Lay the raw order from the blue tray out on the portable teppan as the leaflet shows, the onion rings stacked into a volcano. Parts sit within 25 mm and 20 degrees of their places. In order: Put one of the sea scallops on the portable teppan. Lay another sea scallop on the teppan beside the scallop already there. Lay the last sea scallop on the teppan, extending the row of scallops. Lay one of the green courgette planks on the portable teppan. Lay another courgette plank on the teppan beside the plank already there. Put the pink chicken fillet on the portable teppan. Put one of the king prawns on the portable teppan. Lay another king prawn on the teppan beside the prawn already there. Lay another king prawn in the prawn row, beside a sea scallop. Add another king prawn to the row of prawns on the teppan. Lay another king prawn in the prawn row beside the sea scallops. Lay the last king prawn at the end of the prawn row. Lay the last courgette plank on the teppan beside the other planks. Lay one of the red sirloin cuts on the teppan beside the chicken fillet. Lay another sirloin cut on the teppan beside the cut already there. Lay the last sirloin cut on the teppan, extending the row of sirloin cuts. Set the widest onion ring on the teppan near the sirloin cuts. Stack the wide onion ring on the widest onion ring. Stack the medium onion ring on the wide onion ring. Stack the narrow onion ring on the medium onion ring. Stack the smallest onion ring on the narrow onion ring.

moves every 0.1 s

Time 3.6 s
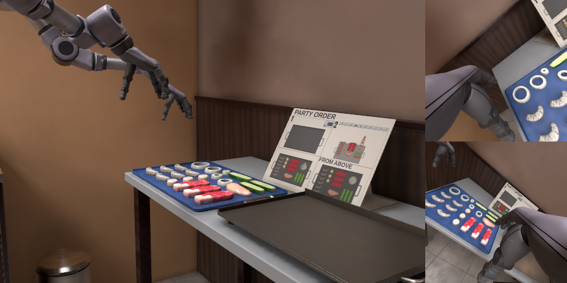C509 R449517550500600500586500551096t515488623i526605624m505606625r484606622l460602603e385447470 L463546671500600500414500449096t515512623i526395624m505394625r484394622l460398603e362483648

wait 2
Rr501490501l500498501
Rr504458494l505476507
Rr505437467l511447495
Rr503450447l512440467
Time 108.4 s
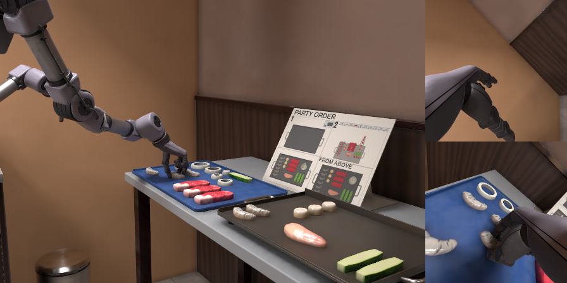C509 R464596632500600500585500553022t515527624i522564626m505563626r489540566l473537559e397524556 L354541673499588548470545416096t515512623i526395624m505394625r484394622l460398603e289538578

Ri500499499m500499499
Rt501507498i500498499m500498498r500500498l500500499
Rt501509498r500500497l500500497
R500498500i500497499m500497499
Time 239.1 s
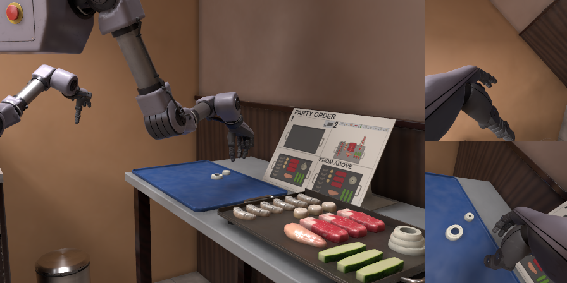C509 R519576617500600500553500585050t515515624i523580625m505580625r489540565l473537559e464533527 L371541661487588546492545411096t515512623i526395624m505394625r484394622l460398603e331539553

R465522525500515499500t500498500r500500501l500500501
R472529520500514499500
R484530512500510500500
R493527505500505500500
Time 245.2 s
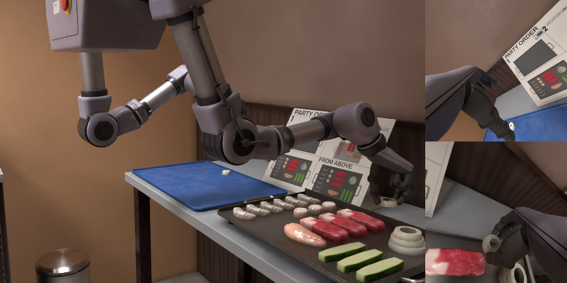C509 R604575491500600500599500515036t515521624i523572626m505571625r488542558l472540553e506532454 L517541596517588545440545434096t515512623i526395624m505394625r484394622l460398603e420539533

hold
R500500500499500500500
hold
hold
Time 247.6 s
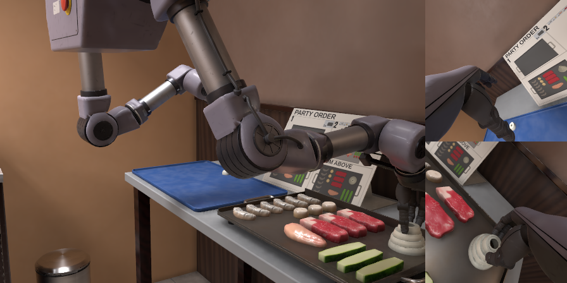C509 R605581464500600500570500571037t515520624i523572625m505572626r488542558l472540553e513529417 L516541597517588545440545434096t515512623i526395624m505394625r484394622l460398603e420538533

R500499500t500499500i500501500m500501500
R500488500t500499500i500501500m500501500
R500478500t500497500i500503500m500503500
R500478500t500495500i500505500m500506500r500499502l500499502
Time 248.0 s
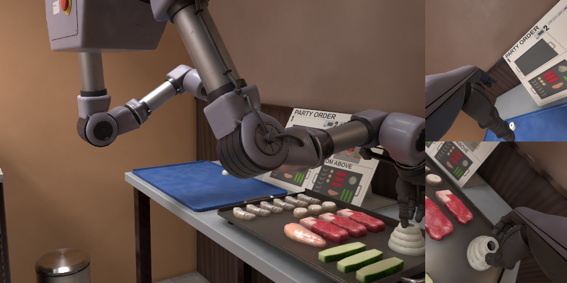C509 R605576464500600500570500571041t515518624i523574625m505573626r488542558l472540553e514529415 L516541597517588545440545434096t515512623i526395624m505394625r484394622l460398603e420538533

R500485500t500497500r500499505l500499504
R500493500r500499505l500498505
Rr500499505l500499504
Rr500499504l500499503
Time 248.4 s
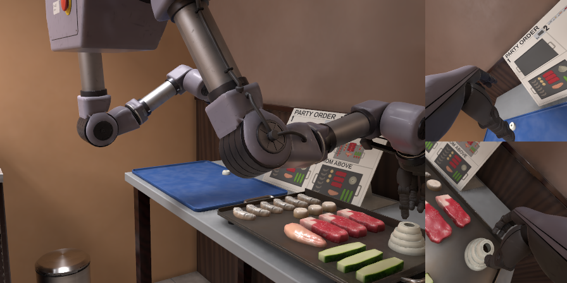C509 R605572464500600500570500571048t515515624i523578625m505578626r489541563l473538558e514528414 L516541597517588545440545434096t515512623i526395624m505394625r484394622l460398603e420539533

hold
hold
hold
R500500501
hold
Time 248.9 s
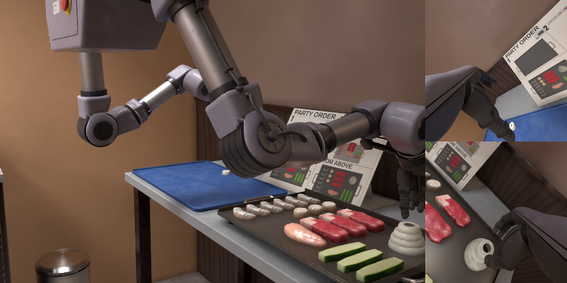C509 R605572464500600500570500571048t515515624i523578625m505578626r489540566l473537559e515528414 L516541597517588545440545434096t515512623i526395624m505394625r484394622l460398603e420538533

R499500501
hold
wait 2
B500503503
B502510512
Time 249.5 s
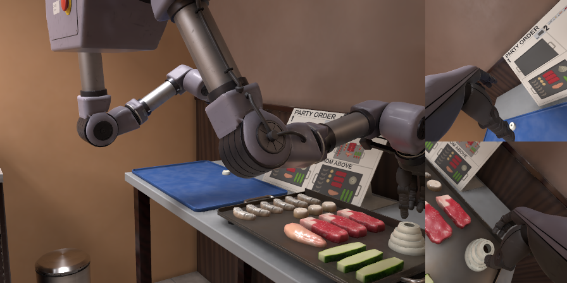C509 R605572465500600500570500571048t515515624i523578625m505578626r489540566l473537559e514528415 L516541597517588545441545434096t515512623i526395624m505394625r484394622l460398603e419538534

B503520525
B505530538
B506539549
B506548559
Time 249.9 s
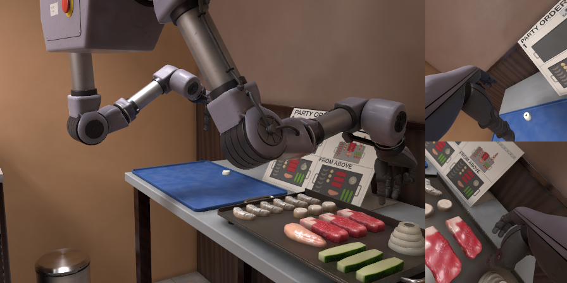C509 R600572492500600500562500578048t515515624i523578625m505578626r489540566l473537559e515528433 L498541615513588546448545428096t515512623i526395624m505394625r484394622l460398603e409539542

B506555566
B507559572
B507562576
B507561576
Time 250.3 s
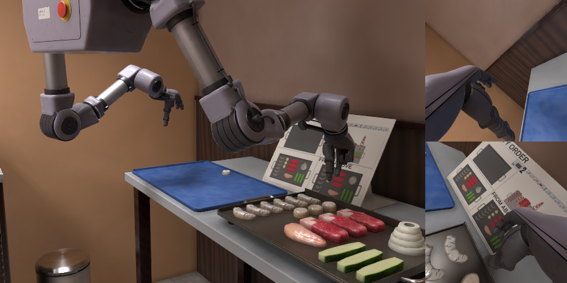C509 R581572547500600500545500589048t515515624i523578625m505578626r489540566l473537559e511528472 L456541646503588548464546419096t515512623i526395624m505394625r484394622l460398603e384538556

B507562577
B507557572
B506553566
R501500499 B506546557
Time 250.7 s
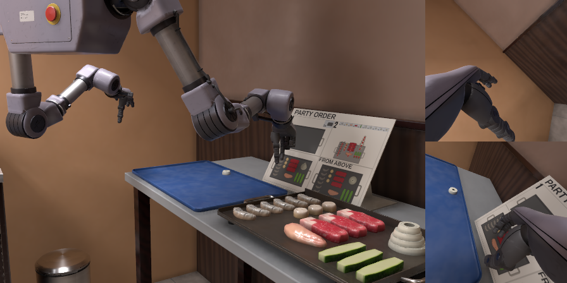C509 R550572598500600500524500597048t515515624i523578625m505578626r489540566l473537559e498528509 L407541667493588547482545413096t515512623i526395624m505394625r484394622l460398603e356538563

B505539548
B504529537
B503520525
B502509511
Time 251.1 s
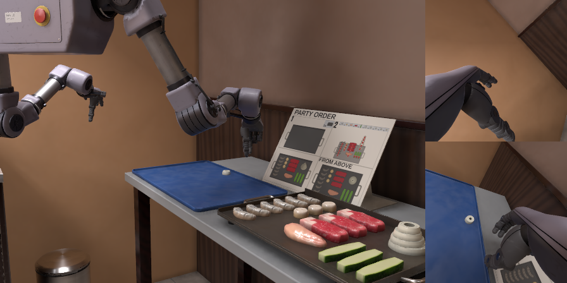C509 R529572622500600500513500599048t515515624i523578625m505578626r489540566l473537559e488528528 L378541674487588546493545411096t515512623i526395624m505394625r484394622l460398603e341538565

hold
hold
hold
hold
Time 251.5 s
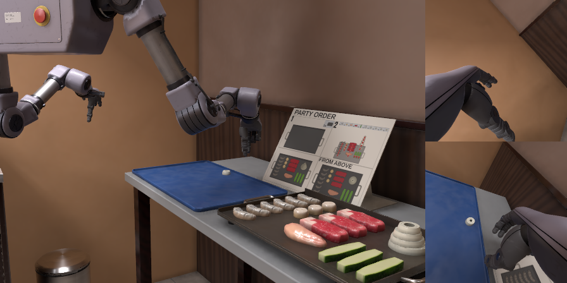C509 R529572623500600500513500599048t515515624i523578625m505578626r489540566l473537559e488528528 L378541674487588546493545411096t515512623i526395624m505394625r484394622l460398603e340538565

R494500510500497500500t500501500i500499500m500498500
R489500521500493500500m500499500
R483500532500489500500t501506499i500497500m500497499r500500499l500500499
R481502537500487500500t500502500i500499500m500498500r500500501l500500501
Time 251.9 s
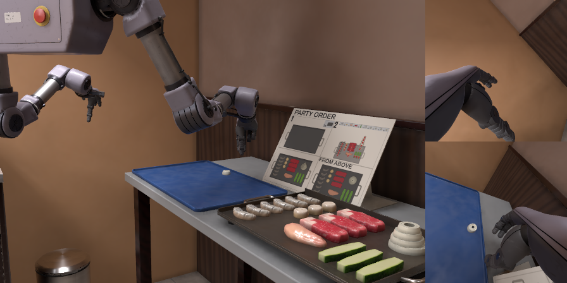C509 R525572631500600500503500600045t515517624i523577625m505577625r489540566l473537559e485529537 L378541674486588546493545411096t515512623i526395624m505394625r484394622l460398603e340539565

R481510537500486500500t500501500m500499500r500500501l500500501
R483520533500485500500t500505500i500497500m500497500r500500499l500500499
R487530524500485500500t500501500i500499500m500499500r500500499l500500499
R492535514500487500500t500505499i500497499m500497499r500500498l500500499
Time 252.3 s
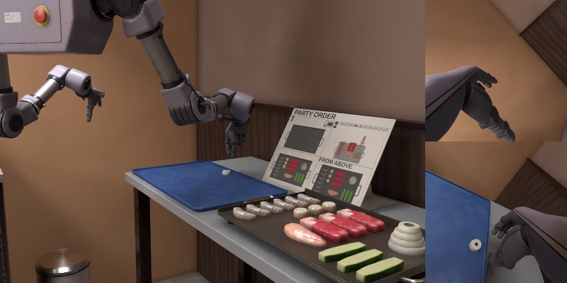C509 R518580645500600500481500598039t515521624i523574625m505574625r489540565l473537559e480526554 L378541674486588546493546411096t515512623i526395624m505394625r484394622l460398603e340539565

R496533506500491500500t500498500i500501500m500501500r500500501l500500501
R498526502i500501500
R500514500501499499500
hold
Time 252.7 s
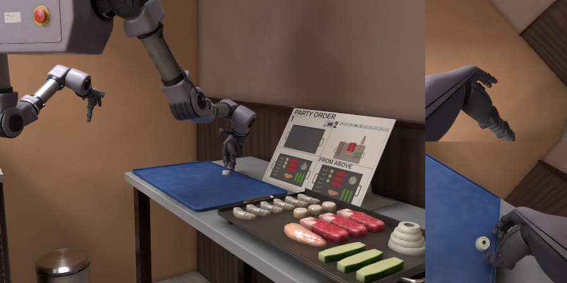C509 R517591646500600500473500596041t515519624i523575625m505575625r489540566l473537560e480524560 L378541674487588546493545411096t515512623i526395624m505394625r484394622l460398603e340539565

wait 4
R501500500
hold
R501500500
hold
hold
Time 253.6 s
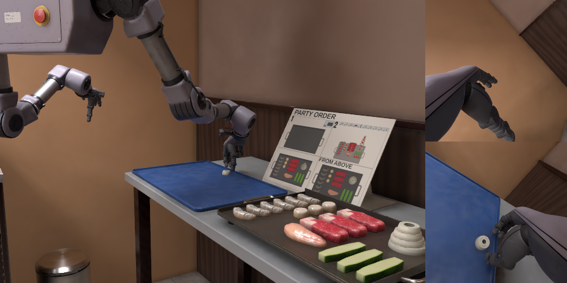C509 R517591646500600500473500596041t515519624i523575625m505575625r489540566l473537560e480524560 L378541674487588546493545411096t515512623i526395624m505394625r484394622l460398603e340538565

R491503497
R484506494t500501500i500499500m500498500
R486509495t500505500i500496500m500495500
R495510499
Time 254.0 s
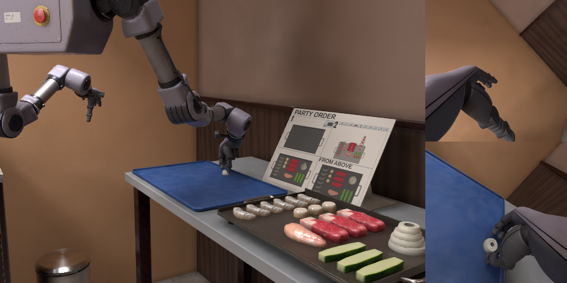C509 R512594644500600500473500596038t515521624i523574625m505573625r489540566l473537560e477526557 L378541674486588546493545411096t515512623i526395624m505394625r484394622l460398603e340539565

R501508501i500496500m500495500
R501505500t500503500i500496500m500495500
R500503499t500503500i500496500m500495500
R500501500t500503500i500496500m500495500
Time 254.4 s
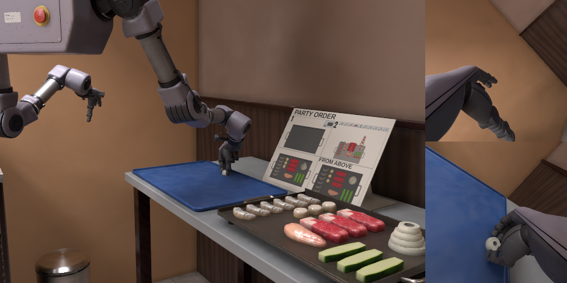C509 R513596645500600500473500596028t515525624i522568625m505567625r489540566l473537560e477526558 L378541674487588546493545411096t515512623i526395624m505394625r484394622l460398603e340538565

Rt500499500i500496500m500499500
Ri500496500
Ri500496500m500501500
Rt500502500i500501500m500499500
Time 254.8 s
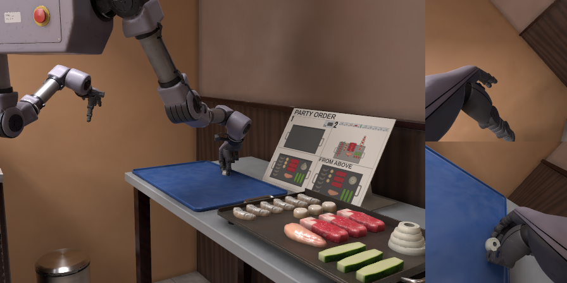C509 R513596645501600500473500596027t515523624i522565625m505566625r489540566l473537560e477526558 L378541674487588546493545411096t515512623i526395624m505394625r484394622l460398603e340538565

R500497500t501507499i500499500m500497499r500500499l500500499
R500492500t501509498i500498499m500496498r500500497l500500497
R500481500t500507499m500496499
R500472500t500504499r500500497l500500497
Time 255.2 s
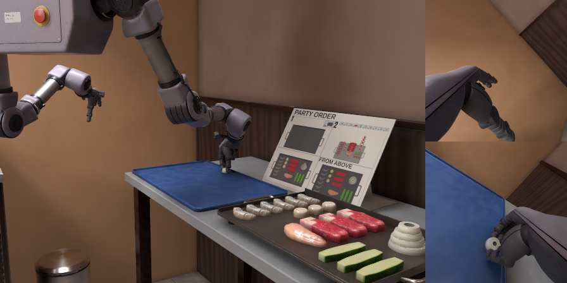C509 R512592645501600500473500596024t515526624i522565625m505565625r489540564l473537557e477526557 L378541674487588546493545411096t515512623i526395624m505394625r484394622l460398603e340539565

R500466499r500500497
R500466500t500505499i500497499l500501498
R500464500t500507499r500501497
R500467500l500501498
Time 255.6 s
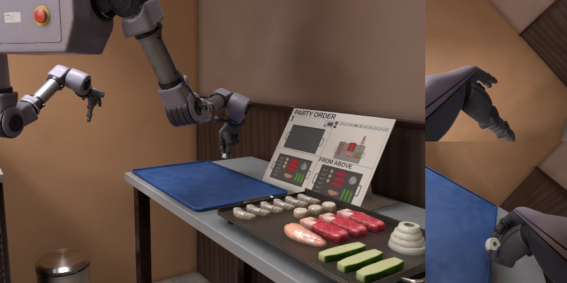C509 R513577645501600500473500596024t515525624i522564625m505564625r489541560l473538555e478527554 L378541674487588546493545411096t515512623i526395624m505394625r484394622l460398603e340538565

R500479500r500501498
Rt501505499l500501499
Ri500498500
hold
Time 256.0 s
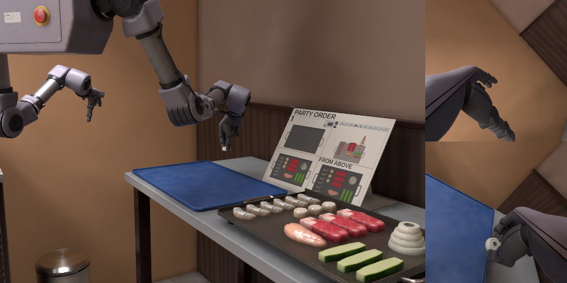C509 R512572645501600500473500596024t515525624i522565625m505565626r488542559l473539553e479527553 L378541674487588546493545411096t515512623i526395624m505394625r484394622l460398603e340539565

Rr500500501 B500499499
Rl500500501 B497494495
B493486486
B488476475
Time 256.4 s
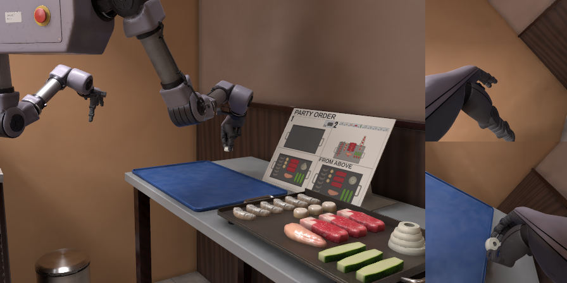C509 R516572641500600500475500597024t515526624i522565625m505565626r488542559l473539554e481527550 L382541673487588546491545411096t515512623i526395624m505394625r484394622l460398603e343538564

B482466465
B477458457
B473451449
B471446444
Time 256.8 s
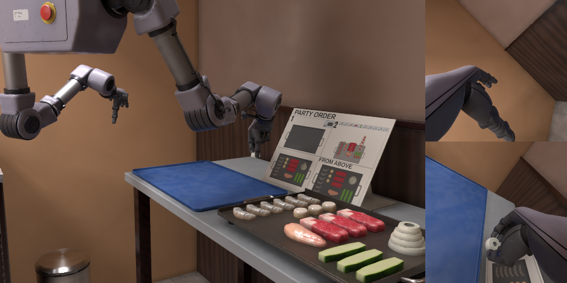C509 R541572610501600500487500599024t515526624i522565625m505565626r488542560l473539554e496527524 L412541658493588547481545413096t515512623i526395624m505394625r484394622l460398603e360538555

B469443441
B468442439
B467441438
B469444441
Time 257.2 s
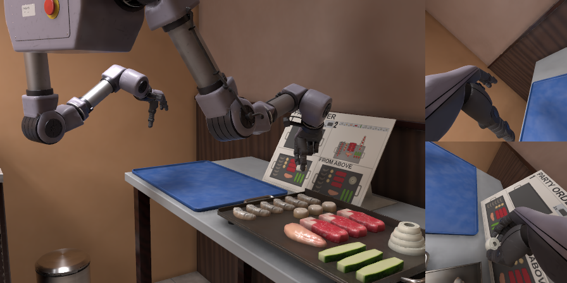C509 R571572559501600500505500600024t515526624i522565625m505565626r488542560l473539554e510527484 L453541630502588548465545418096t515512623i526395624m505394625r484394622l460398603e383539539

B471448445
B473452449
B478459457
B483467466
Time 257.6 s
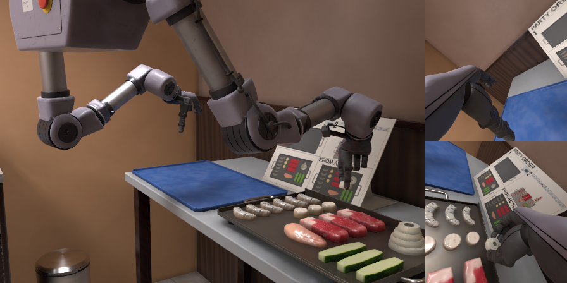C509 R588572513500600500520500598024t515526624i522565625m505565626r488542560l473539554e517527448 L482541601509588547453545424096t515512623i526395624m505394625r484394622l460398603e399539522

B488477476
B493486486
hold
hold
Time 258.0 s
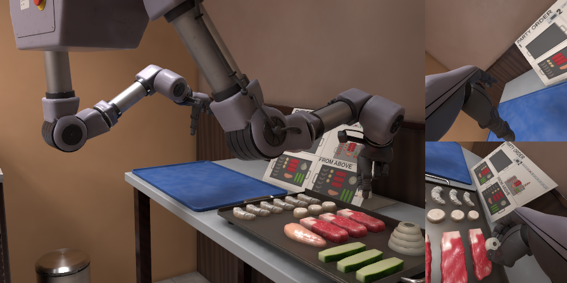C509 R592572498501600500525500597024t515526624i522565625m505565626r488542560l473539554e518527436 L491541591511588546450545426096t515512623i526395624m505394625r484394622l460398603e404539516

hold
hold
hold
hold
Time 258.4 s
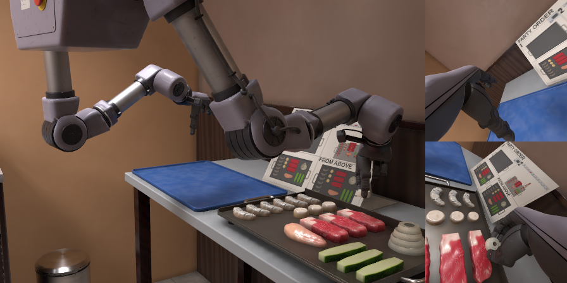C509 R592572499501600500525500597024t515526624i522565625m505565626r488542560l473539554e518527437 L490541592511588547450545426096t515512623i526395624m505394625r484394622l460398603e403538516

hold
R501491496500497500500
R503482491500493500500
R507480482500490500500
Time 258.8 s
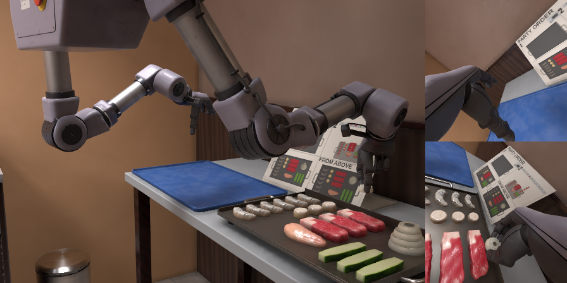C509 R593567497501600500518500598024t515526624i522565625m505565626r488542560l473539554e519526435 L490541592511588546450545426096t515512623i526395624m505394625r484394622l460398603e403538516

R510484473500487500500
R513489464500485500500
R515494459500485501500i500497499
R516499457500485501500
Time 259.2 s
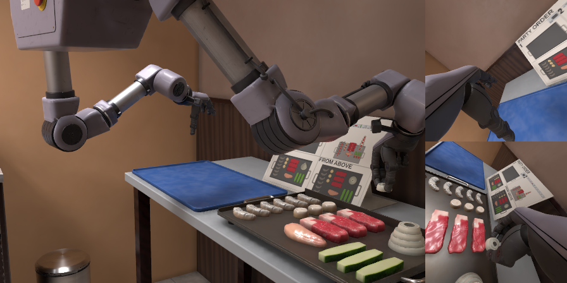C509 R598563481501600500497500600024t515525624i522565625m505565626r488542560l473539554e528521424 L490541592511588546450545426096t515512623i526395624m505394625r484394622l460398603e403538516

R516503458500485500500t500505499
R513508463500486500500t500506499l500500499
R511513469500487500500t500505499
R508518479500490500500i500498500
